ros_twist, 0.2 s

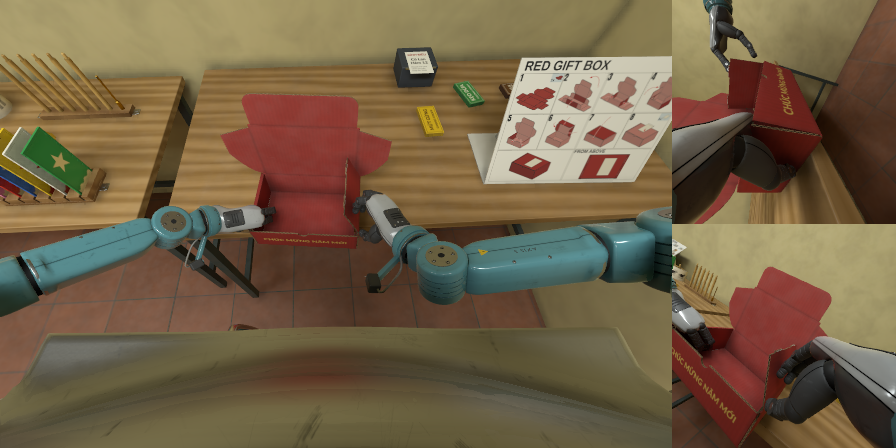R 383 -57 127, 33 32 -89, 90 17 39, 33, tips 15 23 124, 21 70 126, 4 71 125. L 454 183 20, 54 -11 -83, -11 97 -20, 4, tips 12 -38 123, 21 -55 123, 5 -59 125. Base. Head -1 62. Camera 109 -1 634, 47 0 -88, -1 -100 0

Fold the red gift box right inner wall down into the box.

right_twist: {linear: {x: 0.025, y: 0.012, z: -0.030}, angular: {x: -0.38, y: -0.25, z: 1.20}}
right_gripper: {position: 0.034}
right_thumb: {thumb_x: 0.000, thumb_y: 0.000, thumb_z: 0.000}
right_index: {index_x: 0.000, index_y: 0.000, index_z: 0.000}
right_middle: {middle_x: 0.000, middle_y: 0.000, middle_z: 0.000}
left_twist: {linear: {x: 0.000, y: 0.000, z: 0.000}, angular: {x: 0.00, y: 0.00, z: 0.01}}
left_gripper: {position: 0.000}
left_thumb: {thumb_x: 0.000, thumb_y: 0.000, thumb_z: 0.000}
left_index: {index_x: 0.000, index_y: 0.000, index_z: 0.000}
left_middle: {middle_x: 0.000, middle_y: 0.000, middle_z: 0.000}
cmd_vel: {linear: {x: 0.000, y: 0.000}, angular: {z: 0.00}}
head: {pan: 0.00, tilt: 0.00}
